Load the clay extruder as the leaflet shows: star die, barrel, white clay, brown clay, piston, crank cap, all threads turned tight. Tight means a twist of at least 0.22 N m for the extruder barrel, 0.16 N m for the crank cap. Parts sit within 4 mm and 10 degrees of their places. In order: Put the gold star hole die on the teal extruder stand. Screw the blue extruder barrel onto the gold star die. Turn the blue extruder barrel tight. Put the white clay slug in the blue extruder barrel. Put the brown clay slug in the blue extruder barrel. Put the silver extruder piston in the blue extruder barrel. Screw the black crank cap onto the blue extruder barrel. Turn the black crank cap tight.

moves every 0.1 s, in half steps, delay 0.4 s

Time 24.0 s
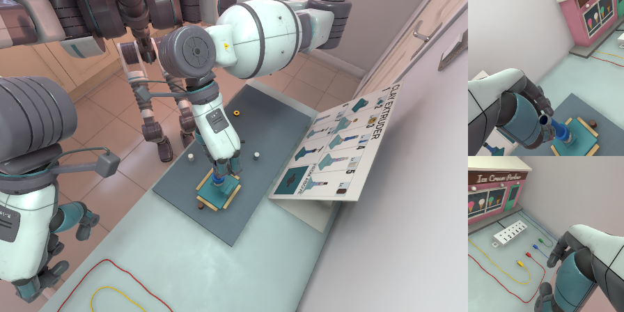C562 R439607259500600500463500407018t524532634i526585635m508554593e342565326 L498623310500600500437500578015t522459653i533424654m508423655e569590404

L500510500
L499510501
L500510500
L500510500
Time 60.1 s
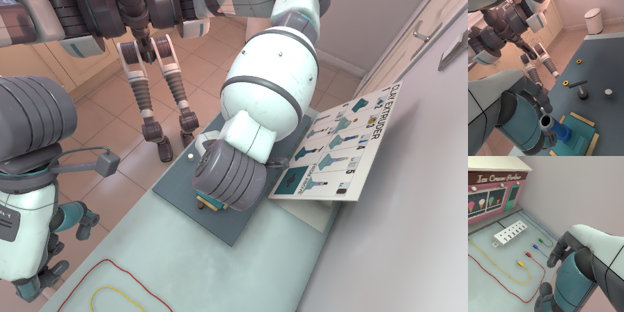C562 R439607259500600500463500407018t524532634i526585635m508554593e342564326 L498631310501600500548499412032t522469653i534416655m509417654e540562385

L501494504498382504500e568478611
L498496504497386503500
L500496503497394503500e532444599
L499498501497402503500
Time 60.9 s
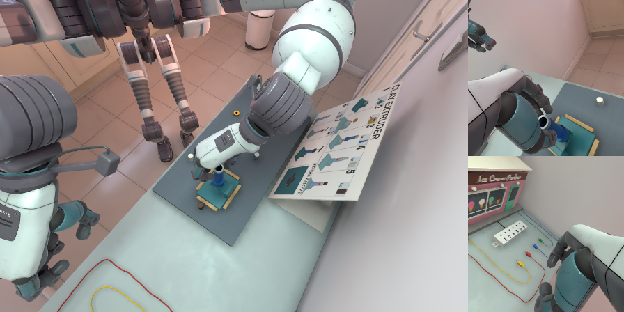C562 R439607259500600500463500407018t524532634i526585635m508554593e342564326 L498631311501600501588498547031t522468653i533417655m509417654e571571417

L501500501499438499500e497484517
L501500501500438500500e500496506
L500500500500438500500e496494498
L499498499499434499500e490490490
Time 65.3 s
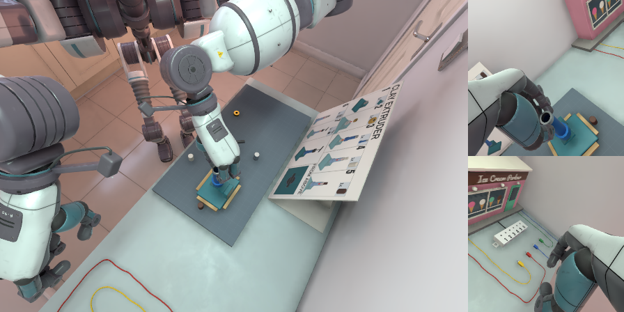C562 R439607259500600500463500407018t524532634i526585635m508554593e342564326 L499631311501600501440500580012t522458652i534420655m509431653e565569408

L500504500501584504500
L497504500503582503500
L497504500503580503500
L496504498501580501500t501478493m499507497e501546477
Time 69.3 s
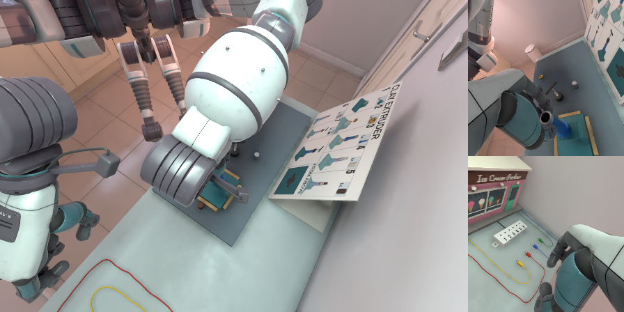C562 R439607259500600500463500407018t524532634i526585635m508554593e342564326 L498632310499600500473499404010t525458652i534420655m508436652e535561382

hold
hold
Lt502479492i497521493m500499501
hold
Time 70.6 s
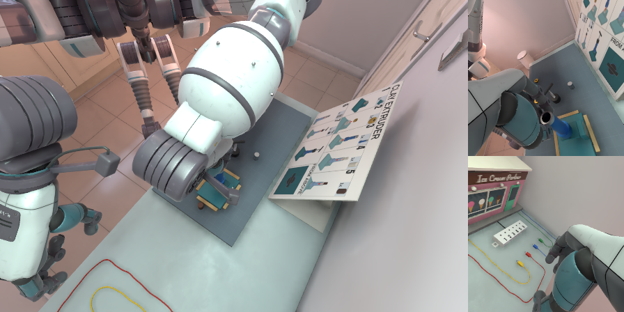C562 R439607259500600500463500407051t524514650i529612654m507559624e342564326 L497632310498600500465499406007t519456652i534420655m509437653e534560382

Rm499507500
hold
L501500499500500500500
Lt505477491
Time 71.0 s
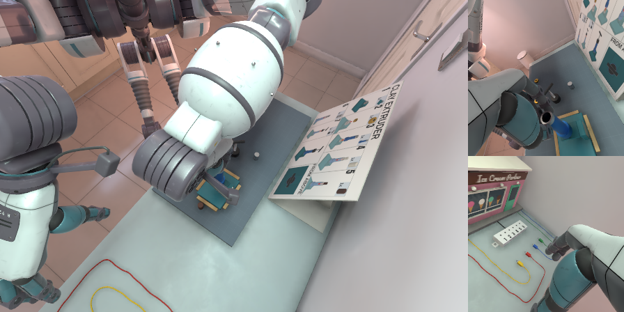C562 R439607259500600500463500407116t522489653i533628654m510623655e342564326 L497631310498600500465499406007t519456652i535420655m508437653e534560382

hold
hold
Rt500506502i500501500m500498500 Lt504483494i496517494
Rt500509502i500498500m500495500 L503500500t501494499i499506499
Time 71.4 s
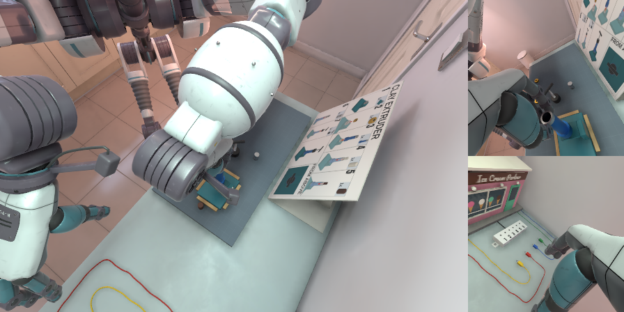C562 R439607259500600500463500407119t521487652i533625655m509630655e342564326 L497631310498600500465499406007t519456652i535420655m508437653e534560382

Rt500512501i500494500m500492500 L504498502t500501500i501500500
Rt500512500i500491499m500490500 Li501500500m500499500
Rt500509499i500491499m500489500 Lt500500499i500499500m500498500
Rt500509500i500491500m500489500 Lt500500499
Rt500509500i500491500m500489500 Lt500502500i499497500m500495501
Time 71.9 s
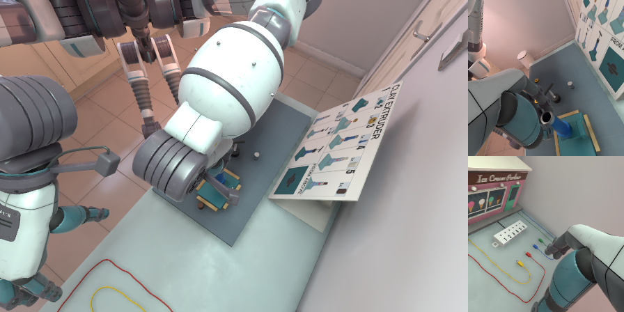C562 R439607259500600500463500407112t522493654i533624655m509627655e342564326 L497631310498600500465499406009t519457652i535419656m508437653e534560382

Rt500510500i500490500m500489500 Lt501507500i499494499m500488501
Rt500511500i500489500m500489500 Lt502511501i499492499m500482501
Rt500510500i500489500m500489500 Lt502508501i499496499m500483500
Rt500509500i500489500m500489500 Lt501504501i499500500m501488501
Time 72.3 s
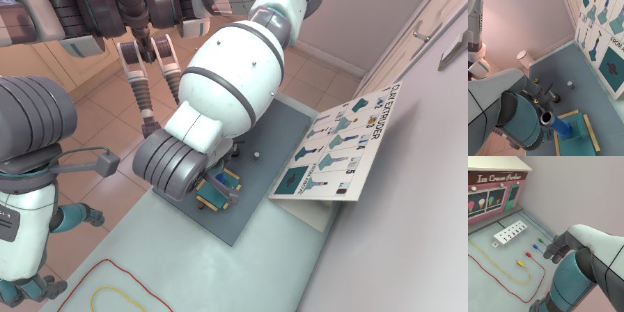C562 R439607259500600500463500407086t522506653i533612655m509613655e342564326 L497631310498600500464499407011t519459652i535418656m508436653e534560382

Rt500508500i500489500m500489500 Li500503500m501496501
Rt500509500i500489500m500489500 Li500504500
Rt500509500i500495500m500489500 Lm500501500
Rt500508500i500495500m500495500 Li500502500
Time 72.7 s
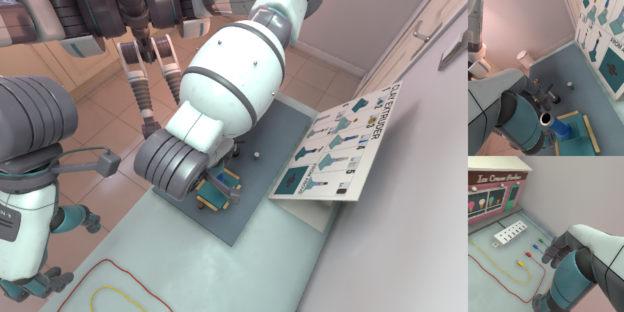C562 R439607259500600500463500407060t522518653i533598655m509600655e342564326 L498631310498600500465499406034t521468653i534411655m508418654e534560382

Rt500503500i500496500m500496500
Rt500499500i500499500m500499500
Rt500503499i500498499m500496499
Rt500501500i500499500m500499500
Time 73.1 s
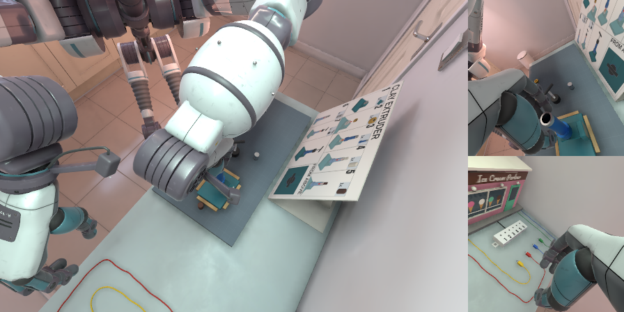C562 R439607259500600500463500407037t522529654i533587655m509586655e342564326 L498631310498600500465499406033t521469653i534415655m509415655e534560382

Rt500503500i500498500m500499500
Rt500505499i500497500m500498500 L500498500
Rt500501500i501500500m500501500
R501502504 L500494500
R511512523i500501500 L500476500500492500500e489480505
R522526547500498500500 L501456501500480500500e483464511
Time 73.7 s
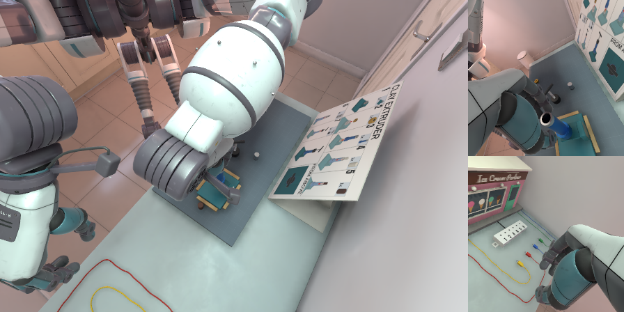C562 R439607259500600500463500407030t522532653i533584655m509583654e342564326 L498631310498600500465499406033t521469653i534415655m509416654e534559382

R536540573500494500500 L505446509499462499500e490462518
R542548589500490500500 L511448517500446500500e515484522
R546556596500488500500t500499500 L519460529501436501500e549512528
R549554596501488501500 L527468535501432501500e578540534
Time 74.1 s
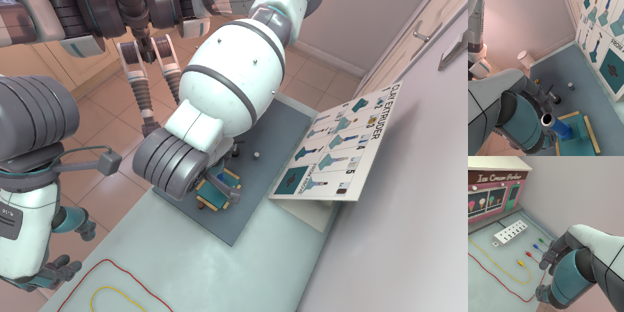C562 R439608261500600500463500407029t522534653i534583655m509584654e342564326 L498629310498600500466499406033t521469653i534415655m509416654e534558383

R549554596503488500500 L533478541501432501500e586540545
R549554596503488500500 L533484544501434501500e584536555
R546554596503488500500 L530486546500434503500e588542562
R545554598503488500500 L528490548500432503500e595560567
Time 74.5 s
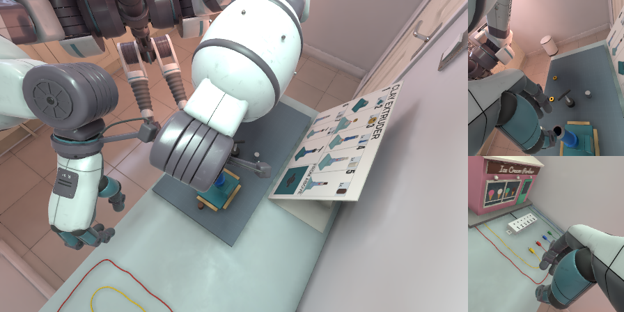C562 R447617277500600499468499405030t522533653i533583655m509584654e342565325 L499619314499600499499499400033t521469653i534415655m509416654e536554387

R548554598501490499500 L534492548500432503500e592562572
R549556596501490499500 L537494548503432503500e587562578
R548556598501488501500 L534492548501434504500e581564580
R546554596501488501500 L532492546500434503500e575564586
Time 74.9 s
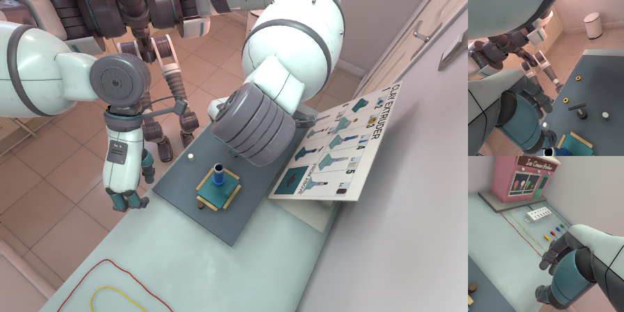C562 R457628297500600499476499403030t522533653i533583655m509584654e348565323 L505615322500600499544499410033t521469653i534415655m509416654e552562398

R545554595503488500500 L531492548500432503500e568560590
R542554589503490500500 L532492549500432503500e562558595
R532550569 L534490548500432503500e553546601
R521542543 L534492548500434503500e548546603
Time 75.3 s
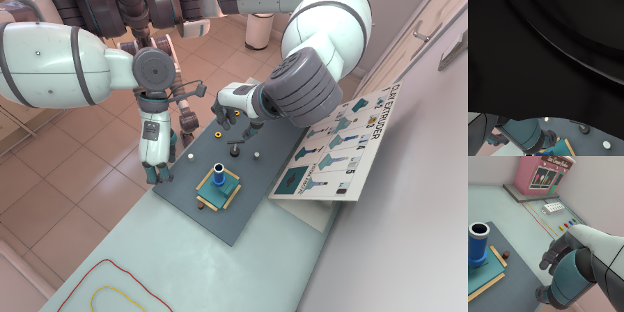C562 R466639316500600499484499401030t522533653i533583655m509584654e359566321 L511613331501600499580499440033t521469653i534415655m509416654e569573413

R508526520 L531492548500434503500e540538607
R503510506 L530492546499434501500e532524610
L531492548500432500500e525520608
L531488548499432501500e521530601
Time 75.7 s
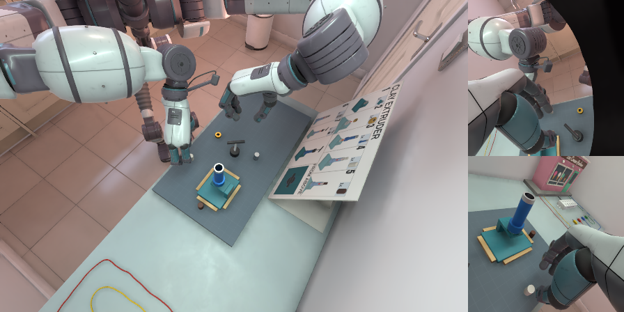C562 R474650334500600499490499400030t522533653i533583655m509584654e374568319 L517612341501600499599499483033t521469653i534415655m509416654e581584431

L531492548499434501500
L532492546499434501500e511532594
L531490548499434501500e507532589
L530490546499438501500
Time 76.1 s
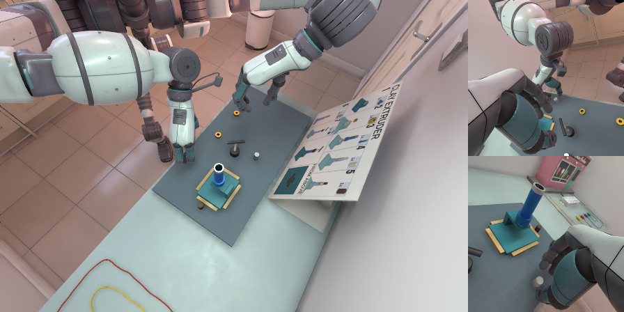C562 R475653336500600500490500401030t522533653i533583655m509584654e377570319 L523610350501600500596499529033t521469653i534415655m509416654e588589452

L530490546500462500500
L527492543500484500500
L517494527500498500500
hold
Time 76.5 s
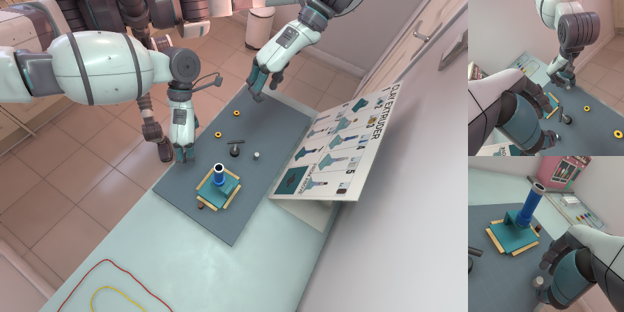C562 R475654336500600500490500400030t522533653i533583655m509584654e377570319 L529608360501600500572500570033t521469653i534415655m509416654e590596471

hold
hold
hold
R500516497t500502500i500499500m500498500
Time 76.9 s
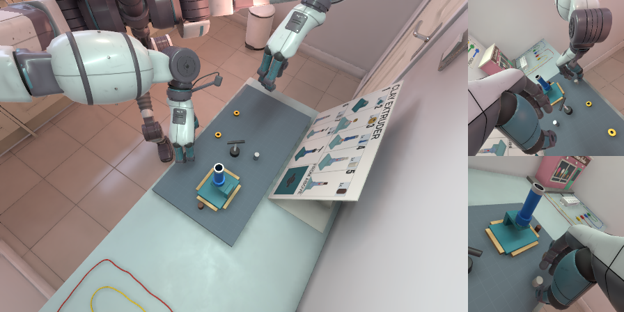C562 R475653336500600500490500400030t522533653i533583655m509584654e377570319 L534606368500600499558500581033t521469653i534415655m509416654e590599482

R499532493t500505500i500495500m500495500
R499540493
R499534496t500505500i500495500m500495500
R500520500t500504500i500495500m500495500
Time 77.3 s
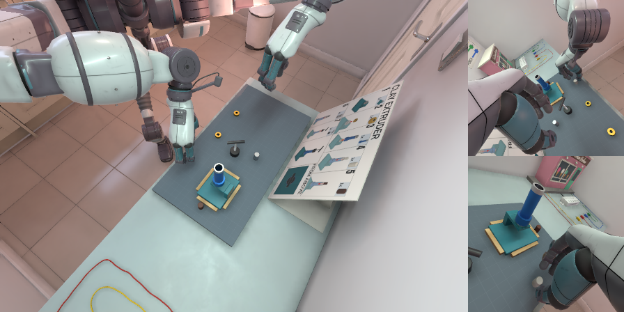C562 R475653336500600500490500401030t522533653i533583655m509584654e377570319 L534606368500600500559500581033t521469653i534415655m509416654e590599482

Rt500504500i500495500m500495500
Rt499504500i500495500m500495500
Rt499504500i500495500m500495500
Rt500504500i500495500m500495500
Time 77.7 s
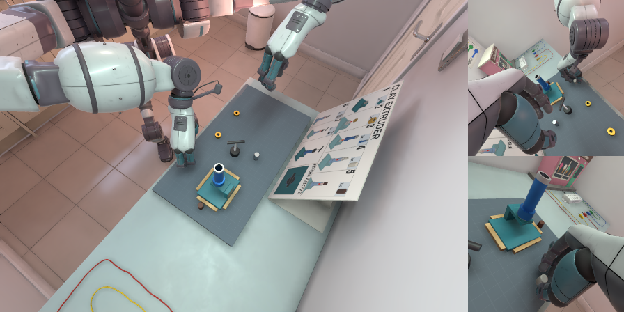C562 R475660335500600500490500401020t522538653i533578655m509579654e378574317 L534606368500600500559500581033t521469653i534415655m509416654e590599482

Rt501500500i500499500m500495500
Rt500502499i500498499m500499499
Rt501506498i499497499m500499499
Rt501511497i499495498m500498498
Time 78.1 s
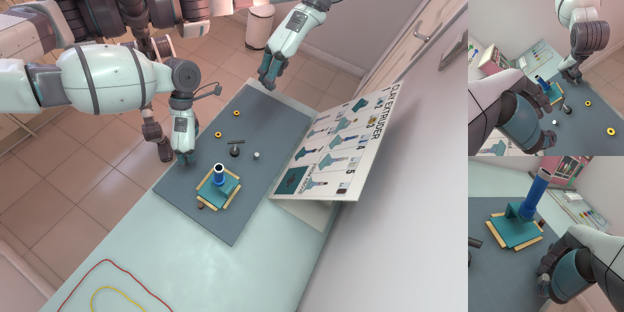C562 R475661335500600500490500401010t521542653i534573655m509572655e378574317 L534606368500600500559500581033t521469653i534415655m509416654e590599482

Rt501510498
hold
hold
R503474497m500496498
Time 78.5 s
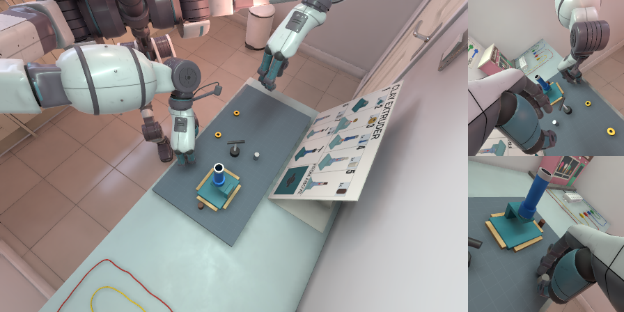C562 R475661335500600500490500401008t521542653i534571655m509570654e378574317 L534606368500600500559500581033t521469653i534415655m509416654e590599482

R506446495499504499500
R513416485499510499500t501509497i499494498e495452518 L500500500
R521402478500514500500e504448521
R529394470500516500500e511448523
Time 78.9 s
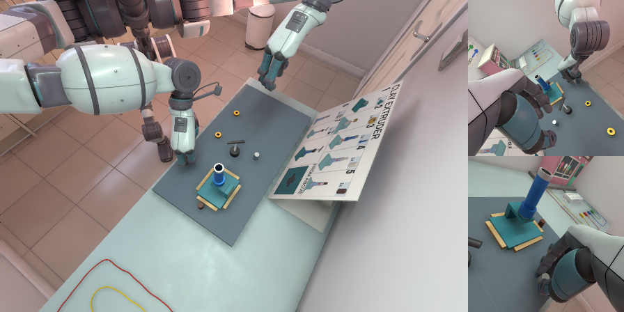C562 R475661335500600500490500401007t521544653i534571655m509571654e378574317 L534606368500600500559500581033t521469653i534415655m509416654e590599482

R532396467500516500500e518456522
R534398463500516500500e523454525
R537400460500516500500
R544408453499516501500
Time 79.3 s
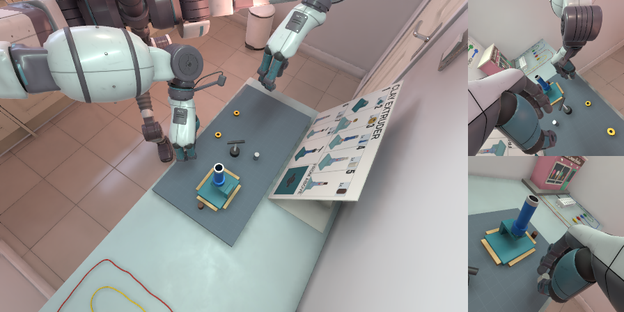C562 R478646332500600500484500401007t521544653i534571655m509570654e377567320 L534606368500600500559500581033t521469653i534415655m509416654e590599482

R551422447499516501500
R563452436499516501500
R566484430499516499500
R550518448499510499500
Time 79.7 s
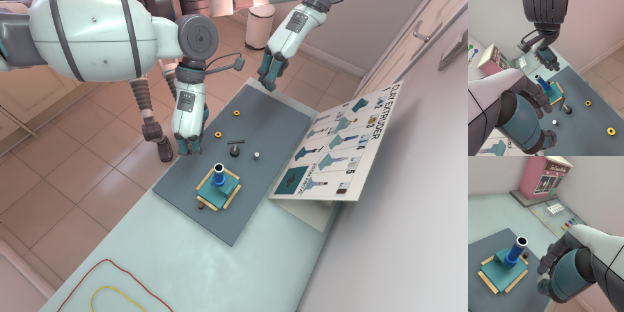C562 R484625325501600500473500404006t521544653i534571655m509570654e381557325 L534607368501600500559500581033t521469653i534415655m509416654e590599482

R524536472
R504530493
hold
hold
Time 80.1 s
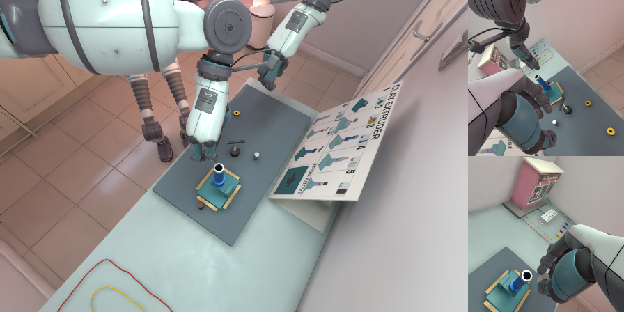C562 R496614314500600501462501407006t521544653i534571655m509570654e393555327 L534606368501600500559500581033t521469653i534415655m509416654e590599482

hold
hold
hold
R500502500
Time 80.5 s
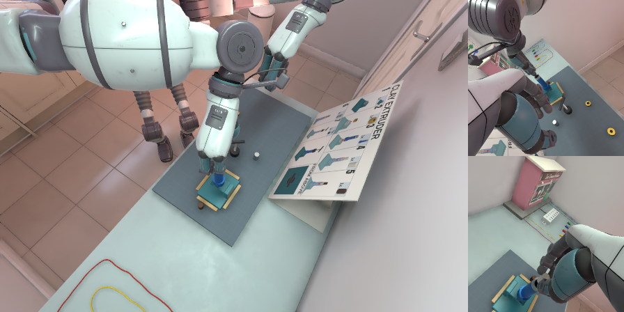C562 R499619310500600500461500408006t521544653i534571655m509570654e396558326 L534606368501600500559500581033t521469653i534415655m509416654e590599482

R500504500
R500508500
R499510501e501498501
R499512501
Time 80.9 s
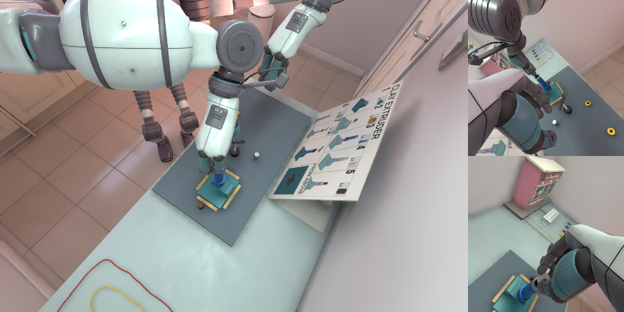C562 R499619310500600500461500408006t521544653i534571655m509570654e396558326 L534607368500600500559500581033t521469653i534415655m509416654e590599482

R500510503
R500510500
R500510500
R500510500
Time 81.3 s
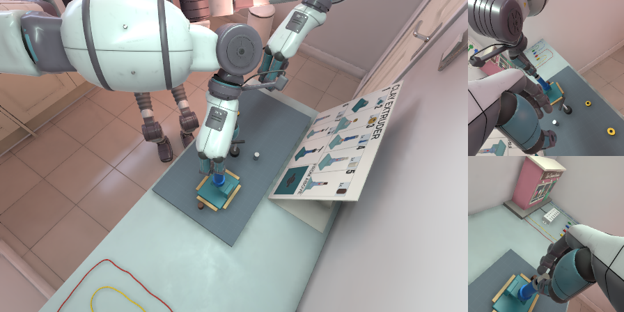C562 R499621310500600500461500408006t521544653i534571655m509570654e396559326 L534607368500600500559500581033t521469653i534415655m509416654e590599482

R500510500
R500510500
hold
hold
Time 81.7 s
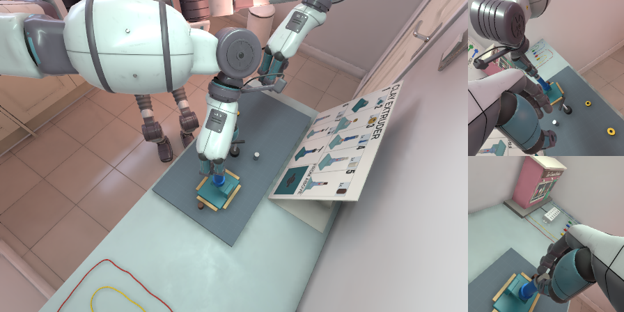C562 R499623310500600500461500408006t521544653i534571655m509570654e396559326 L534606368500600500559500581033t521469653i534415655m509416654e590599482

hold
Rt500504499i499497499m500498499
Rt500499500i500499500m500499500
Ri500501500m500501500
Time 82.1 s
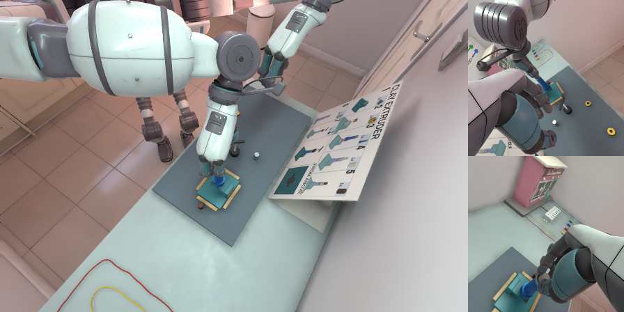C562 R499624311500600500461500408006t521544653i534571655m509570654e396560326 L534606368500600500559500581033t521469653i534415655m509416654e590599482

Ri500501500
Rt500500499i500502500m500502500
Rt500499500m500502500
Rt500496500i500504500m500505500
hold
